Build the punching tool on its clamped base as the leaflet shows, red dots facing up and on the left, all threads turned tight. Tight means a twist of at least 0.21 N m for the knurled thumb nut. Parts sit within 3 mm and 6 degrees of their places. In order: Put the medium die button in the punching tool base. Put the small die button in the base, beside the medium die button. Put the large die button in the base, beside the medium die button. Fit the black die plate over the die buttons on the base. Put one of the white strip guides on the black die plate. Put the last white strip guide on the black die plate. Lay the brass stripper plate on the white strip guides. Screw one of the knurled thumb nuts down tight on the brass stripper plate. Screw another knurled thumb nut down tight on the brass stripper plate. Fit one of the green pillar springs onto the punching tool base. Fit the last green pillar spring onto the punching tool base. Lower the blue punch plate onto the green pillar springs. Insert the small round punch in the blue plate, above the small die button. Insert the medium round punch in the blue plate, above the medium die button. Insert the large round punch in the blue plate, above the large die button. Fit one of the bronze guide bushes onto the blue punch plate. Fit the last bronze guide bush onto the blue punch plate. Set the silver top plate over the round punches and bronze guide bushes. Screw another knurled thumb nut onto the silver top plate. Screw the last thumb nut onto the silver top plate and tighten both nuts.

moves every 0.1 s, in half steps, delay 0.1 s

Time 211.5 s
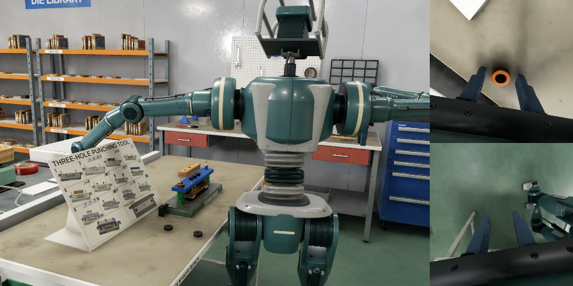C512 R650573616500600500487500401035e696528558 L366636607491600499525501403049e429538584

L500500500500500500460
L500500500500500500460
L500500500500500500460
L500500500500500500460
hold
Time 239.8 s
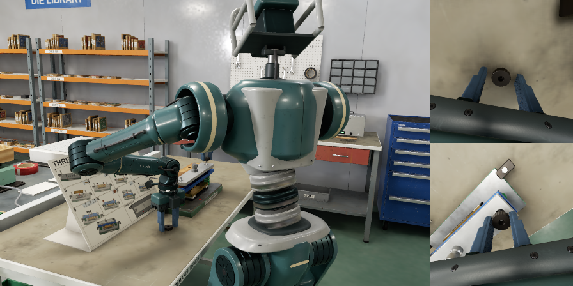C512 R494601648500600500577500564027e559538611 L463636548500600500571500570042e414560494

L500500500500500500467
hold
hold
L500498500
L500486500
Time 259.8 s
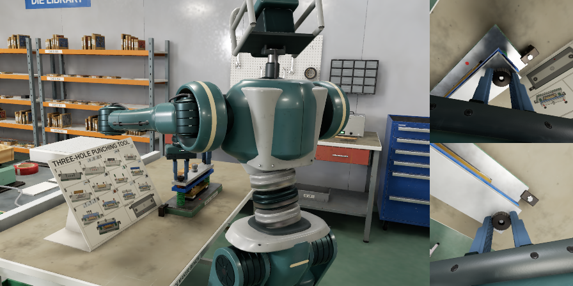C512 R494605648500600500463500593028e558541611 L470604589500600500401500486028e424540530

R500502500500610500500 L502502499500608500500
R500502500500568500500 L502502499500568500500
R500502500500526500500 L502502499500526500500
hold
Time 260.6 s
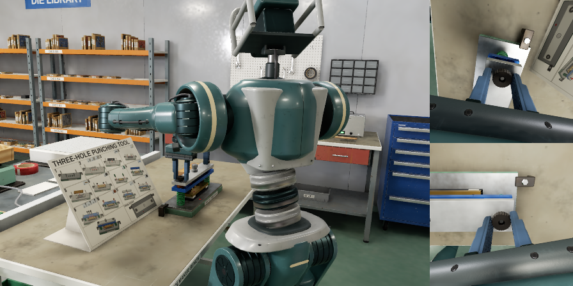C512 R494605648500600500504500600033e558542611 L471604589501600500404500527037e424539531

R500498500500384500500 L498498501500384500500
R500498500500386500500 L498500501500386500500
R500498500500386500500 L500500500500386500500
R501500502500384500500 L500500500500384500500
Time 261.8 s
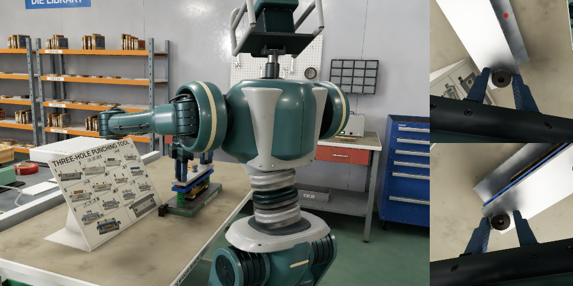C512 R494605648499600500438499421038e558541611 L471604589500600500560500420038e424543530

R500500500500384500500 L500500500500384500500
R500500500500384500500 L501500502500384500500
R500500500500386500500 L500502500500386500500
R500500500500384500500 L500500500500386500500
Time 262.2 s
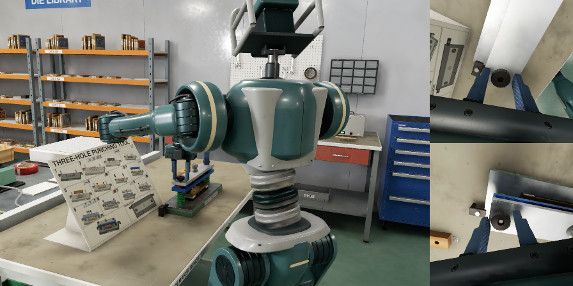C512 R494605648499600500518500402038e559541611 L471604589501600500600499492038e424546529

R500500500500386500500 L500500500500386500500
R500500500502384499500 L500500500500386500500
R500500500500384500500 L500500500499384503500
R500500500500384500500 L500500500498386501500
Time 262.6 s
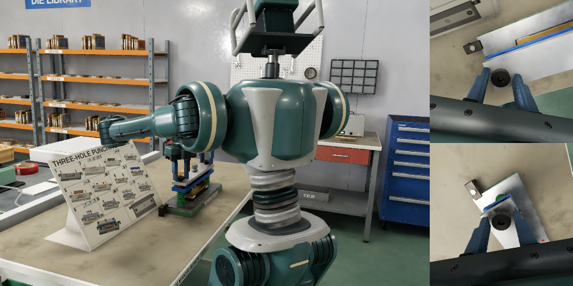C512 R494605648500600500585500447038e559540611 L471604589501600500574499567038e424549529

R500500500500384500500 L500500500500386500500
R500500500500384500500 L500500500500386500500
R500500500500384500500 L500500500501384502500e502508499
R500500500500384500500 L500500500500384500500
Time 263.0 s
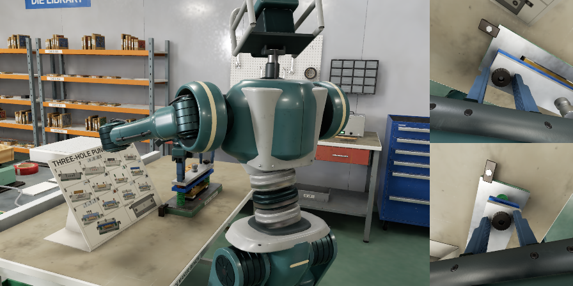C512 R494605648499600499596501528038e559540611 L471604589501600500500500600038e425552528

R500500500502392499500 L500500500500394500500
R500500500502430499500 L500500500500430500500
R500500500500474500500 L500500500500474500500
hold
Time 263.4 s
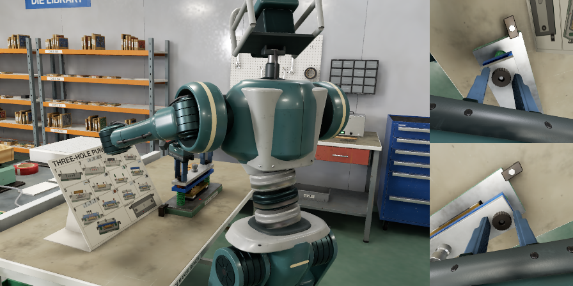C512 R494605648499600500562500578038e559540611 L470604589501600501442500582038e426554528

hold
R500500500500548500462 L500500500500546500462
R500500500500594500500 L500500500500592500500
R500500500500614500500 L500500500500614500500
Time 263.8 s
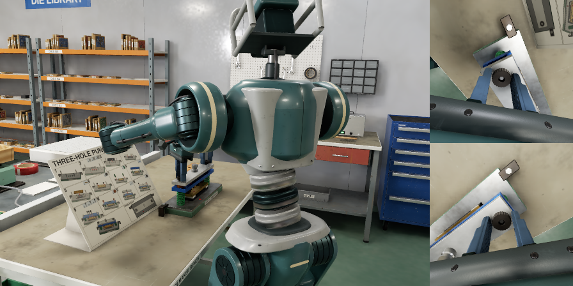C512 R494605648499600500578501563029e559540611 L471604589501600500461500592028e426554528

R500502500500614500500 L500500500500614500500
R500502500498616501500 L500500500500616500500
R500502500498616501500 L501500502500616500500
R499502498500616500500 L501500502500614500500
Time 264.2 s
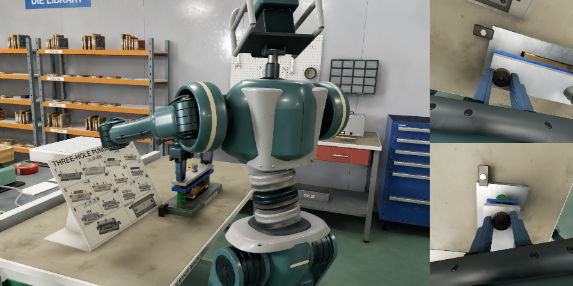C512 R494605648500600500599500485028e558540611 L471604588501600500541500591027e425551528

R499502498500616500500 L501500502500616500500
R499502498498616501500 L501500502500616500500
R499502498498616501500 L501500502500616500500
R499502498500616500500 L501500502500614500500
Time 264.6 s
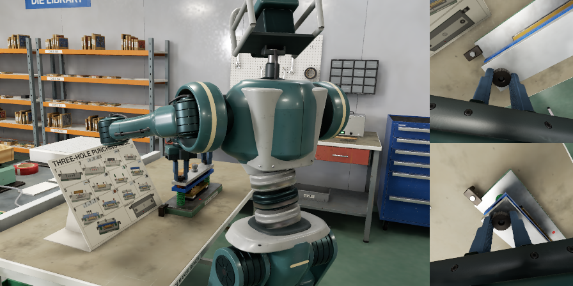C512 R494605648500600500555500417028e558540611 L470604588500600500595500531027e424548529

R500502500500616500500 L501500502499616498500
R500502500500616500500 L501500502499616498500
R498502501500616500500 L503500501499616498500
R498502501500616500500 L503500501499616498500
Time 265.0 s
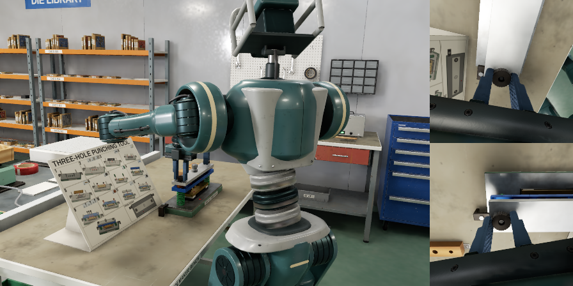C512 R494605648500600500475500403028e558541611 L470604588500600500587500451027e424546529

R500502500501616502500 L503500501499616498500
R500502500501616502500 L503500501499614498500
R500502500500618500500 L503500501499616498500
R500502500498616501500 L503500501499614498500
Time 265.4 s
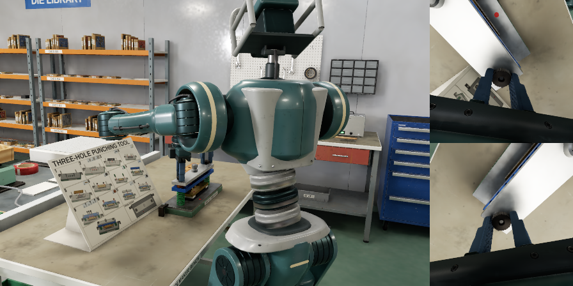C512 R494605648500600500411500454028e559541611 L470604589500600500522500403027e424544529

R500502500500616500500 L503500501499614498500
R500502500500616500500 L503500501499616498500e502486506
R500502500500616500500 L502500499499616498500
R500502500498616501500 L502500499497616499500
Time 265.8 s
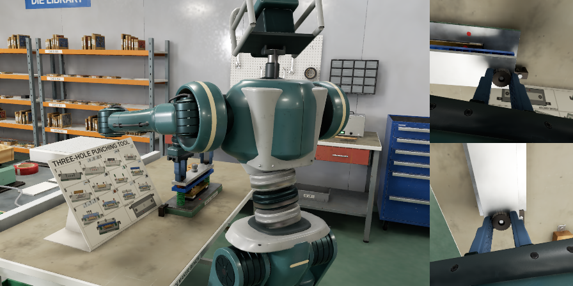C512 R494605648500600500406500535028e558541611 L470604589500600501443501418027e424542530

R500502500498616501500 L502500499498616501500
R500502500500616500500 L502500499500616500500
R500502500500614500500 L502500499499614498500
R500502500500616500500 L502500499500616500500
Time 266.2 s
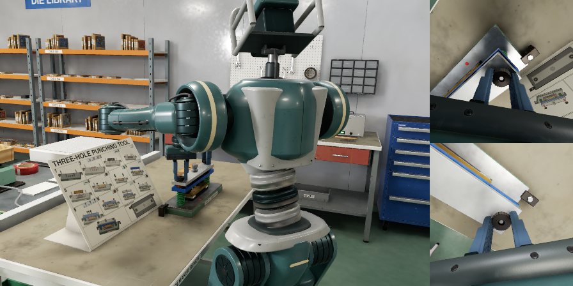C512 R494605648500600500463500593028e558542611 L470604589501600500401501487027e424540530

R500502500500608500500 L502500499500608500500
R500502500500570500500 L502500499500570500500
R500502500500528500500
hold
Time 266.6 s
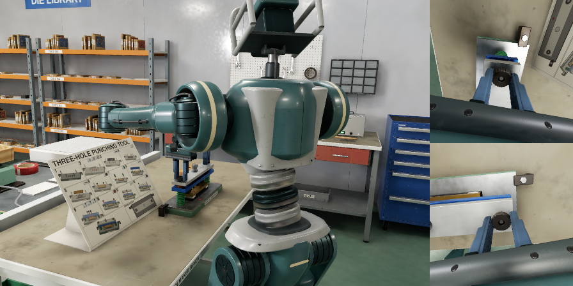C512 R494605648500600500524500597028e558542611 L471604589500600501412500547027e424539531

hold
R500502500500452500510 L502500499500454500511
R500502500500406500509 L502500499500406500500
R500500500500386500500 L500500500500382500500
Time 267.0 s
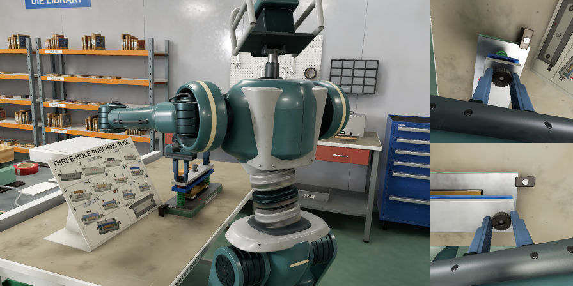C512 R494605648500600500503500600035e558542611 L471604589501600500404501527033e424539531

R500498500500386500500 L498500501500382500500
R500498500500386500500 L498500501500382500500e500502500
R500500500500386500500 L499502498500384500500
R500500500500386500500 L500500500500384500500
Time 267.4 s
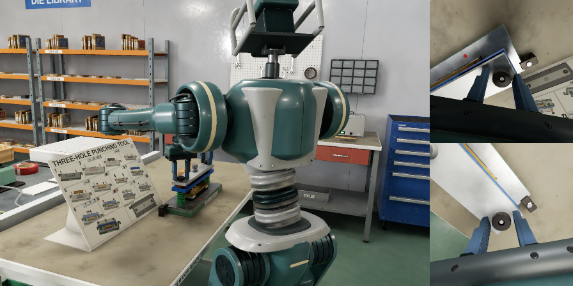C512 R494605648500600499429500570037e558542611 L471604589501600500416501445038e424540530

R500500500501386502500 L500500500500384500500
R500500500501386502500 L500500500500382500500
R501500502500386500500 L500500500500384500500
R500500500502386499500 L500500500500384500500
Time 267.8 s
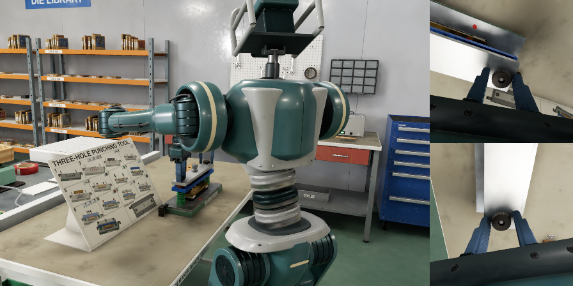C512 R494605648499600499400499495037e559542611 L471604589501600500485500401038e424542530

R500500500502386499500 L500500500500384500500
R500500500500386500500 L500500500500384500500
R500500500500386500500 L500500500500382500500
R500500500500386500500 L500500500500382500500e503506501
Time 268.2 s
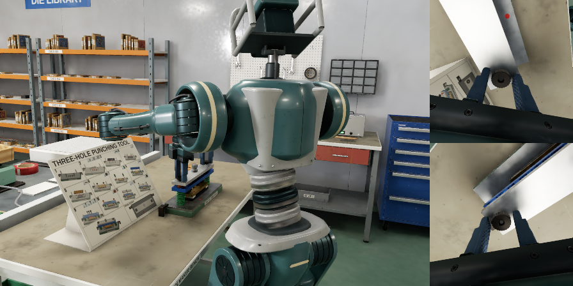C512 R494605648500600500436499423037e558541611 L471604589501600500564500423038e424545529

R501500502500386500500 L500500500500384500500
R500500500500386500500 L500500500498384501500
R500500500500386500500 L500500500498384501500
R500500500500386500500 L500500500501384502500
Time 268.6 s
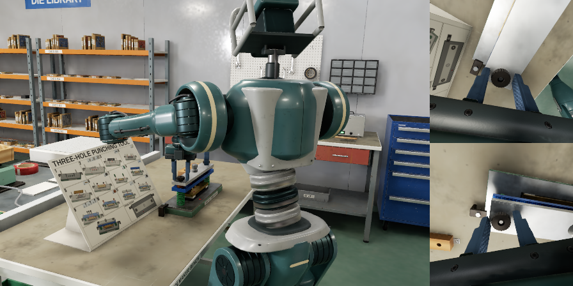C512 R494605648500600500513500401037e558541611 L471604589501600500600499497038e424546529

R500500500500386500500 L500502500501382502500
R500500500500386500500 L500500500500384500500
R500498500500386500500 L500500500500384500500
R500500500500386500500 L500500500500384500500
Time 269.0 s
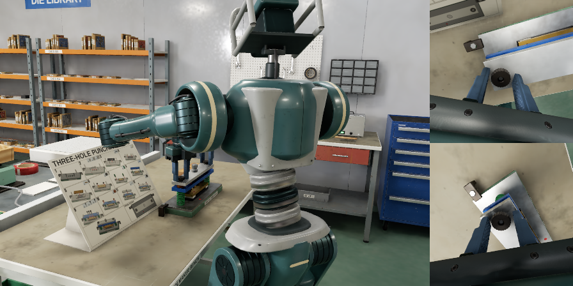C512 R494605648500600500582500443037e558541611 L471604589501600500568499573038e425549529

R500500500500386500500 L500500500500384500500e502506499
R500500500500386500500 L500500500498384501500
R500500500500394500500 L500500500498392501500
R500500500500432500500 L500500500500430500500
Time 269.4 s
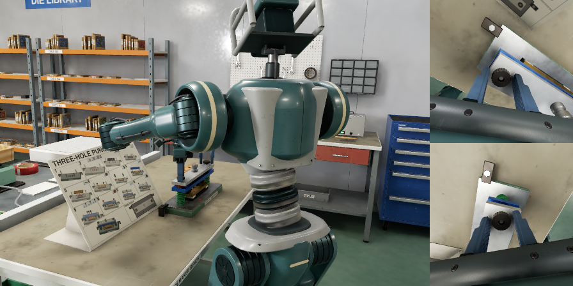C512 R494605648499600499598501521037e558540611 L471604589501600500492500600038e425552528

R500500500500474500500 L500500500
L500500500500496500500
hold
R500500500500508500462 L500500500500508500462
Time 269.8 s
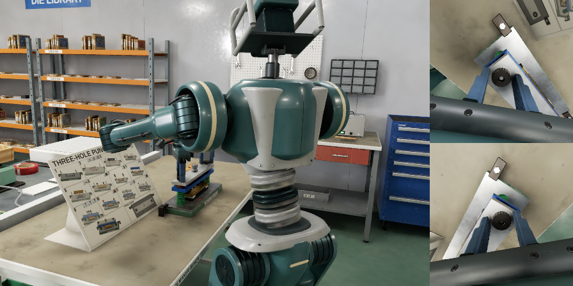C512 R494605648499600499591501541037e558540611 L471604589501600500471500596038e425553528

R500500500500550500500 L500500500500546500500
R500500500500594500500 L500500500500588500500
R500500500500618500500 L500500500500612500500
R500500500500622500500 L500500500500616500500
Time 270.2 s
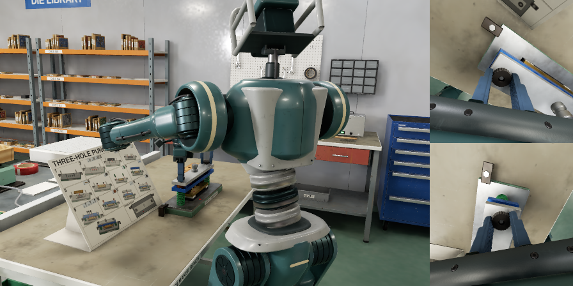C512 R494605648499600500600501498027e559540611 L471604589501600500512500599028e425552528

R500500500500624500500 L498500501500616500500
R500500500500624500500 L499500503500616500500
R500500500500624500500 L501500502500616500500
R500500500500622500500 L501500502502616499500
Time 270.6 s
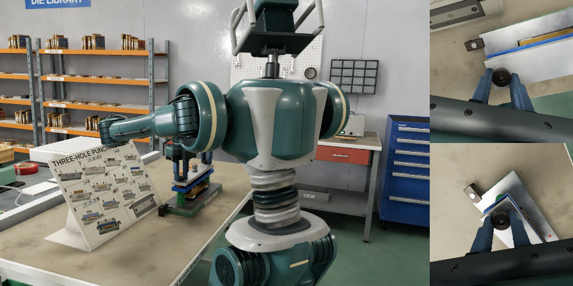C512 R494605648500600500561500421027e558540611 L471604588500600499582500557028e425549529

R500500500498622501500 L501500502501616497500
R500500500498624501500 L501500504501616497500
R500502500500622500500 L501500504499614498500
R500502500500622500500 L501500504499614498500
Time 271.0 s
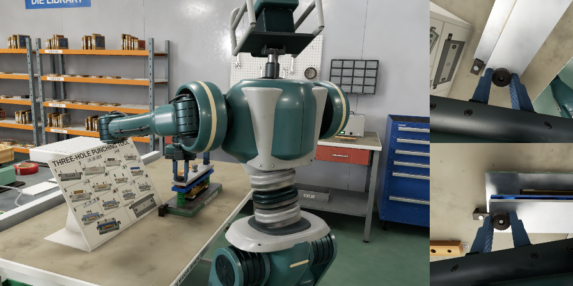C512 R494605648500600500477500403027e558541611 L470604588500600500598500478028e424546529

R500502500500622500500 L503500503501616497500
R500502500500624500500 L503502503501618497500
R500502500501622502500 L503502503501616497500
R500502500501624502500 L503502501499616498500
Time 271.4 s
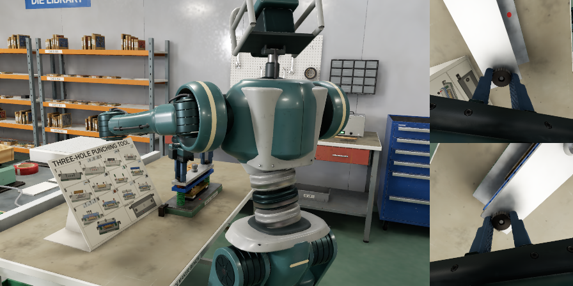C512 R494605648500600500411500455029e558541611 L470604588500600500549500413028e424544530

R500500500498626501500 L503502501499616498500
R500500500498624501500 L502500499500618500500
R500500500500624500500 L500500500500618500500
R501500502500618500500 L500500500499618498500
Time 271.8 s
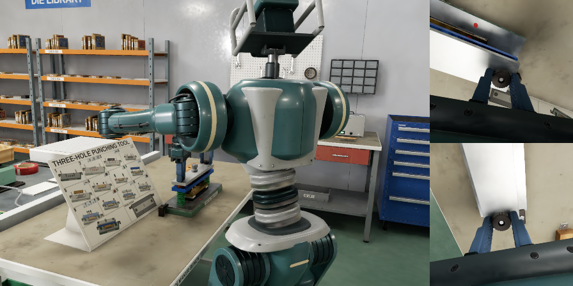C512 R494605648500600500409500540029e558542611 L471605589500600500469501405029e424543530

R501502502500576500500 L501500502499616498500
L501500502500610500500
R500502500500506500500 L501500502500572500500
L503500501500530500500
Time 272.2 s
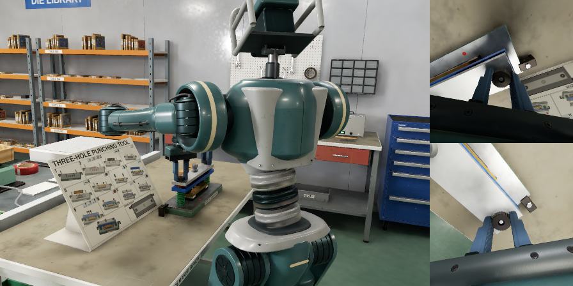C512 R494605648500600500435500576027e558542611 L470605589500600500411500454029e424541530

hold
hold
R500502500500542500500 L503500501500546500500
R500502500500578500500 L502500499500582500500
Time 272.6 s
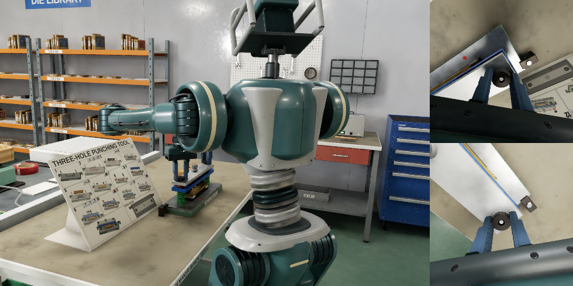C512 R494605648500600500438500578027e558542611 L470605589500600500408500461029e424541530

R500500500500564500500 L502500499499566498500
R500500500498528501500
R500500500 L501500502500506500500
R500500500500504500500
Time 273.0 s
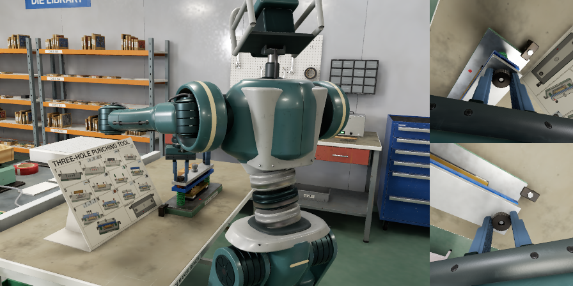C512 R494605648500600500468500595029e558542611 L470605588501600500400501497028e424540530

hold
hold
R500500500500502500510 L501500502500520500500
R500500500500502500509 L501500502500538500500
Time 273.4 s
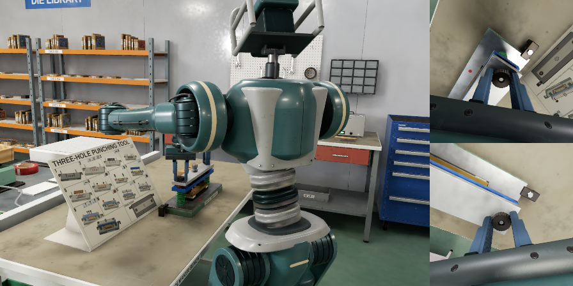C512 R494605648500600500469500595029e558542611 L470605588501600500400501499028e424540530

L503500501500530500500
R500496500 L502500499502512499500
R502476499
R506452498
